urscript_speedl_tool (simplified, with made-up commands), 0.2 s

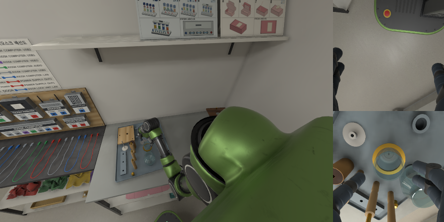R -151 712 477, 0 100 0, 89 0 -46, 69, tips 0 -44 145, 12 43 147, -12 43 146. L -183 874 -216, -9 99 8, 72 12 -68, 126, tips 0 75 145, 12 -74 147, -12 -74 147. Base. Head -47 41. Camera 1616, 0 65 76, 100 0 0

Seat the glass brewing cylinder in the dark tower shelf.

right: speedl(in_tool([0.001, -0.001, 0.080, 0.00, 0.00, 0.00]), a=5)
right: rq_move(114)
right: set_thumb([0.000, 0.000, 0.000])
right: set_index([0.000, 0.000, 0.000])
right: set_middle([0.000, 0.000, 0.000])
left: speedl(in_tool([0.000, 0.000, 0.000, 0.00, 0.00, 0.00]), a=5)
left: rq_move(0)
left: set_thumb([0.000, 0.000, 0.000])
left: set_index([0.000, 0.000, 0.000])
left: set_middle([0.000, 0.000, 0.000])
set_base([0.000, 0.000, 0.00])
set_head([0.00, 0.00])
